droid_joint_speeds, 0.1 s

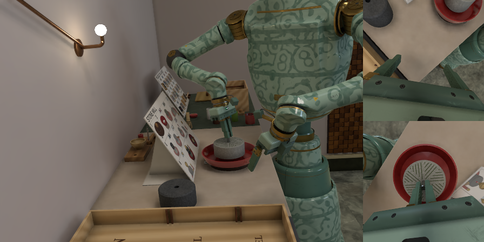R joints 62 51 -97 126 77 -78 12, 303 -150 121, 0 21 -98, 100 1 0, 10. L joints 65 36 -80 81 116 -76 -48, 481 128 139, -12 -47 -87, -97 26 -1, 110. Torso joints 366. Base. Camera 1345 655 603, -67 -68 -30, -69 72 -10

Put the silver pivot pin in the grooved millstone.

[-0.09, -0.04, -0.02, -0.12, -0.12, 0.10, -0.06, 1.00, 0.00, 0.01, 0.00, 0.01, 0.00, 0.00, 0.01, 0.00, 0.000, 0.000, 0.000, 0.00]
